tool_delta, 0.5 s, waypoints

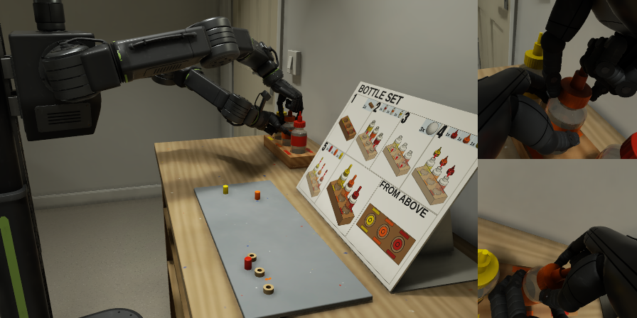R 156 282 1198, 0 100 0, 96 0 -26, 18, tips 11 17 104, 12 59 105, 6 37 53, -9 35 48, -18 35 43. L 151 327 1198, 82 57 -6, -7 0 -100, 39, tips 15 -14 105, 20 -65 105, 7 -65 105, -9 -36 47, -18 -35 43. Base. Camera 406, 0 33 94, 100 0 0

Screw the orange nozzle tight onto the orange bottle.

R501500500500500428511t501492500i500507500m500499504r500499505l501498503 L499500501500500500485t502460484i498522494m498522493r500500500l500500500 B500500500
